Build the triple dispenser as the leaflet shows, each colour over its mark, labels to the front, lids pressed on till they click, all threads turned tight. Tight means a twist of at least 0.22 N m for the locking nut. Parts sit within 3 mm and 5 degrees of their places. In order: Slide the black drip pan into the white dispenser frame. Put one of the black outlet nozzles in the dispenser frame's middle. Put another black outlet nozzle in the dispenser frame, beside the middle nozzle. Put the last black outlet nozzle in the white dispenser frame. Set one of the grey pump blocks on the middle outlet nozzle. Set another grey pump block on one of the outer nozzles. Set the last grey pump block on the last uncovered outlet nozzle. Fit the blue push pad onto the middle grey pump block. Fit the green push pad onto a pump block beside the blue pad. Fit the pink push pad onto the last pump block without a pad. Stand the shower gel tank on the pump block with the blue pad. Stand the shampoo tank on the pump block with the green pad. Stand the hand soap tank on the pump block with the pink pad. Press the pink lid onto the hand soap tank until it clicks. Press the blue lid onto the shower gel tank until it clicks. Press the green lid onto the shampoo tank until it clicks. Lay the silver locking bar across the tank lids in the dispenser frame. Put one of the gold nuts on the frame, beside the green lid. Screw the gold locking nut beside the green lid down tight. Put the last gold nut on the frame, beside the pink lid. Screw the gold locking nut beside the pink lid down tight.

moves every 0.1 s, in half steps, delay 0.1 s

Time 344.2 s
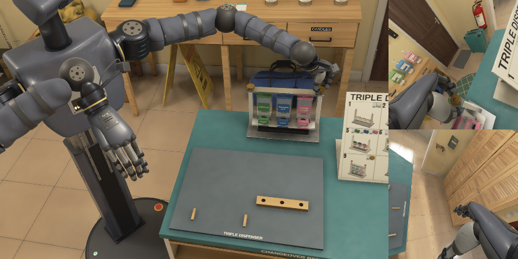C545 R440673402500600500564500424096t515488623i521606624m504606625r487607622l472604602e358643378 L582731519501600499435500424030t516476624i524431625m506431625r490460566l479461560e505678555

L498500498502418504500
L498500498502436502500t500495500i500505500m500505500
L498500500500446500500m500501500
L498500500500452502500t501495498i499502499m500503498r500500499l500500499
L498500498500470502500t501490497i499504499m500505498r500500497l501500497
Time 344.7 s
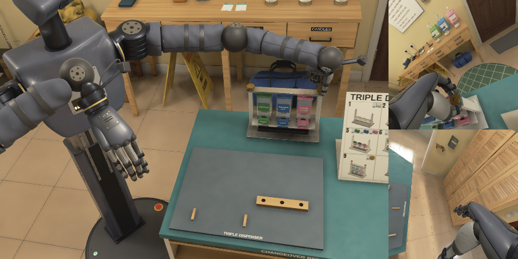C545 R440673402500600500564500424096t515488623i521606624m504606625r487607622l472604602e358643378 L582731519500600500503500400023t515472625i524435626m506434626r490460566l479461560e510680529

L498500496500492500500t501493498i499502499m500504498
L498500498500520500500i499504499m500505498r500500497
L498500500500542500500t500494499m500506498r500500497l501500497
L498498502500552500500t500493498i499506498m500507498
L498500500500554500500t499494499i500504499m500505499r500500497e491498581
